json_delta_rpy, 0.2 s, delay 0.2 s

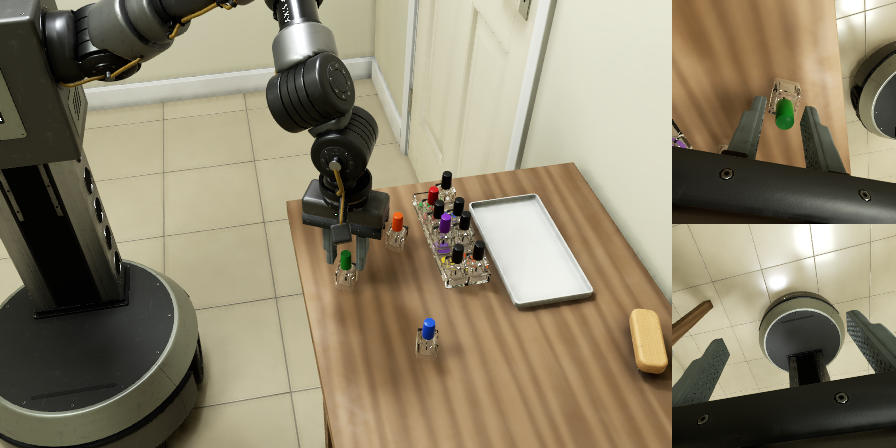R 501 0 185, 0 0 -100, 0 -100 0, 110. L 462 581 57, 0 0 -100, -47 -88 0, 34. Camera 1128 455 789, -70 12 -70, 18 98 -2

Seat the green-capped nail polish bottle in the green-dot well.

{"left": {"grip": 0.00}}
